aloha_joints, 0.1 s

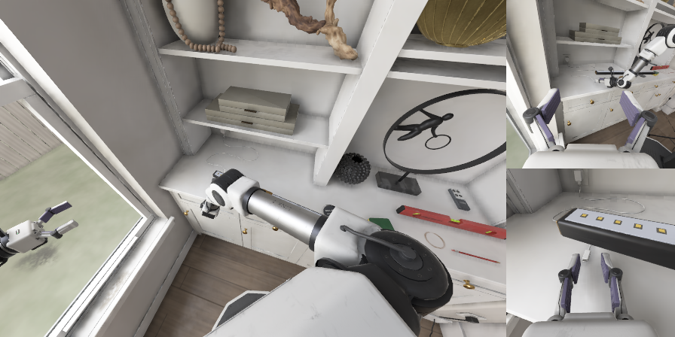R joints 77 -21 56 -120 -59 -23, 716 -137 38, 81 -45 -38, -49 -87 0, 36. L joints 103 37 64 70 -90 41, 638 369 290, 34 -94 -7, -93 -35 9, 96. Torso joints 843. Camera 128 -33 804, 59 -31 -74, -46 -89 0
[1.791, 0.640, 1.114, 1.226, -1.577, 0.723, 1.00, 1.352, -0.370, 0.976, -2.101, -1.024, -0.400, 0.37, 0.843]

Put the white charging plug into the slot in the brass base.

[1.791, 0.640, 1.114, 1.226, -1.578, 0.723, 1.00, 1.347, -0.368, 0.929, -2.060, -0.976, -0.451, 0.37, 0.843]
